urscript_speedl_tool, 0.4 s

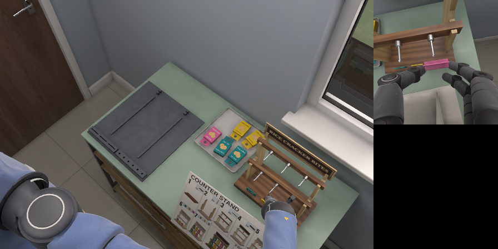R 308 1454 493, 29 91 31, 57 9 -82, 43, tips 0 -34 176, 15 37 179, -15 27 177. Base. Camera 1620, -4 85 53, 100 4 0

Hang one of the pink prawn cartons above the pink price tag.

speedl(in_tool([-0.002, 0.000, 0.042, 0.00, -0.01, -0.01]), a=5)
rq_move(207)
set_thumb([0.000, 0.000, 0.000])
set_index([0.000, 0.000, 0.000])
set_middle([0.000, 0.000, 0.000])
set_base([0.000, 0.000, 0.000])
